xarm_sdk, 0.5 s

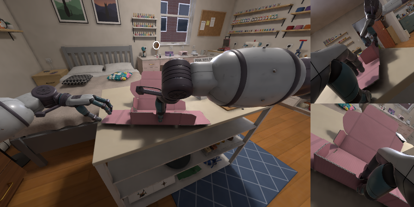R 670 -14 870, 0 7 -100, 100 -1 0, 0, tips 21 46 153, 30 63 155, 6 64 153. L 716 286 842, 10 -56 -82, -13 81 -57, 55, tips 22 -21 154, 30 -96 155, 6 -96 155. Base. Head 1 32. Camera 287 2 1184, 85 2 -53, 2 -100 0
right.set_servo_cartesian([669.7, -14.3, 870.3, -179.9, -4.1, 89.2])
right.set_gripper_position(0)
right.move_thumb(21.4, 46.1, 152.7)
right.move_index(30.2, 62.7, 154.7)
right.move_middle(6.2, 63.7, 153.0)
left.set_servo_cartesian([715.7, 285.6, 841.7, -145.1, 0.1, -170.5])
left.set_gripper_position(392)
left.move_thumb(22.2, -20.7, 153.5)
left.move_index(29.7, -95.8, 154.6)
left.move_middle(5.8, -96.1, 154.5)
base.move(0.0, 0.0, 0.0)
head.move(1.1, 32.0)

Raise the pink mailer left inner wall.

right.set_servo_cartesian([669.2, -13.9, 883.7, -179.6, -6.0, 89.2])
right.move_thumb(25.7, 81.0, 136.8)
right.move_index(27.9, 38.7, 142.6)
right.move_middle(6.8, 54.3, 148.2)
left.set_servo_cartesian([715.2, 260.4, 840.5, -145.0, 0.1, -170.5])
left.set_gripper_position(399)
left.move_thumb(20.7, -19.3, 153.5)
left.move_index(29.8, -95.6, 154.6)
left.move_middle(5.8, -96.7, 154.4)
base.move(-0.1, -0.2, 0.0)
head.move(1.2, 32.0)
